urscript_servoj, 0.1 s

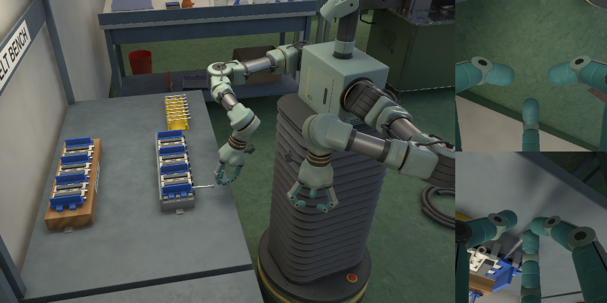R joints 88 0 -97 93 -145 107 161, 499 82 58, 33 -6 -94, 17 99 0, 12, tips 0 -25 147, 7 4 147, -8 4 147. L joints 123 79 -108 119 -121 124 -129, 360 419 192, 0 0 -100, -58 -81 -1, 36, tips 0 26 132, 23 -13 132, -22 -13 132. Torso joints 365. Base. Camera 847 1094 942, -28 -77 -58, -94 35 -1
servoj([1.5396, -0.0044, -1.6847, 1.6263, -2.5394, 1.8685, 2.8068]) # right
rq_move(234) # right
set_thumb([0.000, -0.025, 0.147]) # right
set_index([0.007, 0.004, 0.147]) # right
set_middle([-0.008, 0.004, 0.147]) # right
servoj([2.1521, 1.3752, -1.8819, 2.0758, -2.1147, 2.1684, -2.2488]) # left
rq_move(191) # left
set_thumb([0.000, 0.026, 0.132]) # left
set_index([0.023, -0.013, 0.132]) # left
set_middle([-0.022, -0.013, 0.132]) # left
set_torso([0.365])
set_base([0.000, 0.000, 0.0000])

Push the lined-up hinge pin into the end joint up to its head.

servoj([1.5185, -0.0056, -1.6979, 1.6140, -2.5569, 1.8515, 2.8103]) # right
rq_move(235) # right
set_thumb([0.000, -0.024, 0.147]) # right
set_index([0.007, 0.004, 0.146]) # right
set_middle([-0.007, 0.004, 0.147]) # right
servoj([2.1523, 1.3746, -1.8815, 2.0770, -2.1147, 2.1689, -2.2473]) # left
set_thumb([0.000, 0.027, 0.132]) # left
set_middle([-0.022, -0.013, 0.133]) # left
set_base([0.000, 0.000, -0.0001])
